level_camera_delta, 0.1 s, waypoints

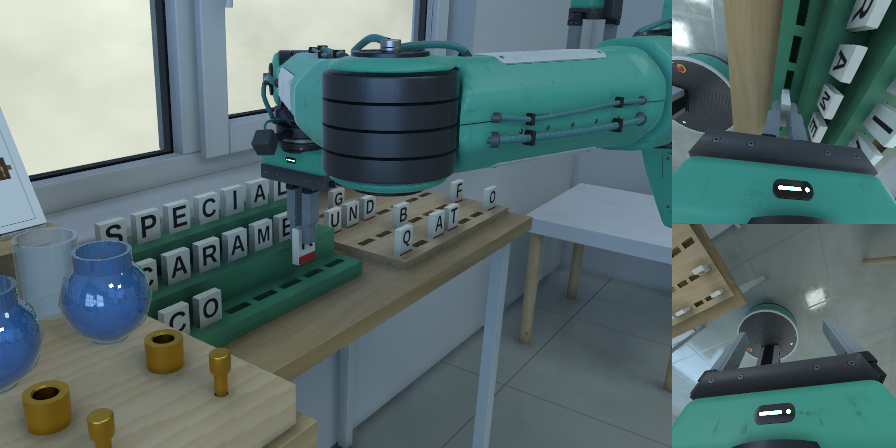R 499 103 1350, 0 100 0, 78 0 63, 110. L -39 307 868, 1 100 1, -79 0 61, 11. Base. Camera 369, 1 32 95, 100 -2 0

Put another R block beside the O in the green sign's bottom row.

R501500501 L452507440500499501489 B500500500
